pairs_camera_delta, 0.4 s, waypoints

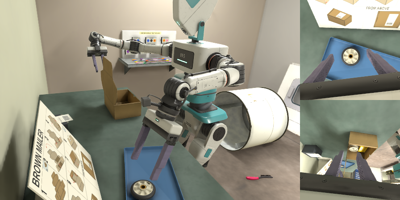R -318 -196 1419, 26 91 -33, 91 -12 39, 41. L -18 205 687, -38 92 12, -56 -33 76, 103. Base. Camera 554, 4 -93 -37

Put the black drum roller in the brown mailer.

R: position x=+0 y=+0 z=+0 | L: position x=-6 y=+83 z=+28 rotation rx=+0.1 ry=+0.1 rz=-0.1 | base forward=+0 left=+0 turn_left=+0.0
